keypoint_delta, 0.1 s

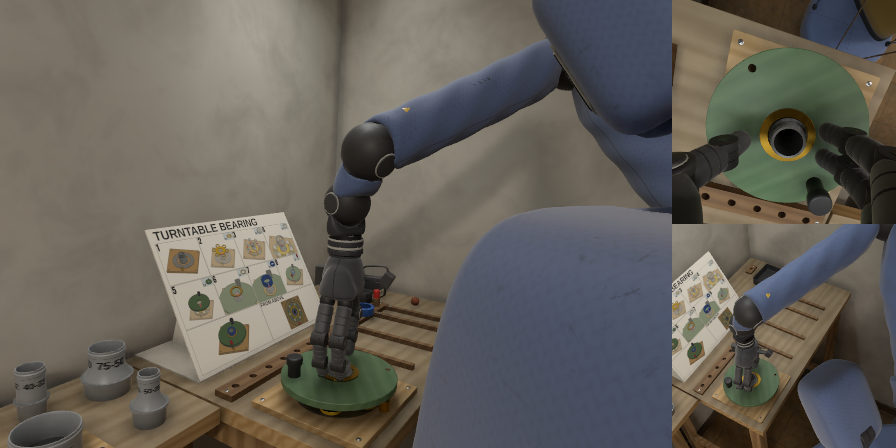R 22 336 731, 0 100 -1, -32 -1 -95, 70, tips 0 -47 177, 15 46 178, -15 46 178. Base. Camera 417, 1 15 99, 100 -4 0

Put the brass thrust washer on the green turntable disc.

R505475526493498500507500505t500501500i500500500m500500500 B500500500
